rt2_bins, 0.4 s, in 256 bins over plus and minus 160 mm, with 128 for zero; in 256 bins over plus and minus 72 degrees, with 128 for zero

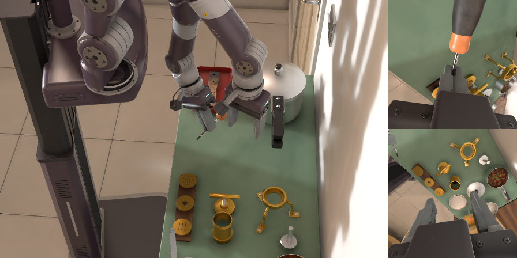R 370 -331 375, 0 0 -100, 77 -63 0, 60. L 307 -99 115, 32 -36 -88, 62 -62 48, 5. Base. Camera 186 -1315 1534, 4 65 -76, 100 -9 -2

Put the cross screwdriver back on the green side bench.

0 128 128 128 128 128 128 92 98 129 93 151 156 177 255 128 128 128
